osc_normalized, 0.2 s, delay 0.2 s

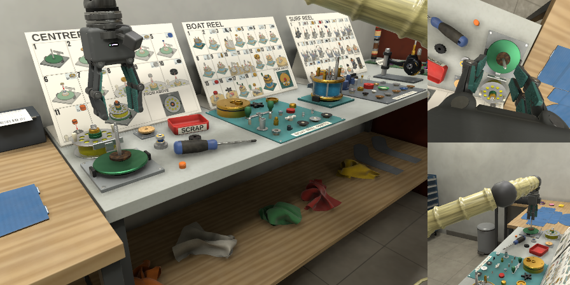R 891 -71 137, -1 0 -100, 74 67 0, 58. Base. Camera 641 521 313, 10 -91 -39, -100 -9 -3

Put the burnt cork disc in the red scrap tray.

[0.003, 0.000, -0.208, 0.000, 0.000, 0.000, -0.03, 0.000, 0.000, 0.000]
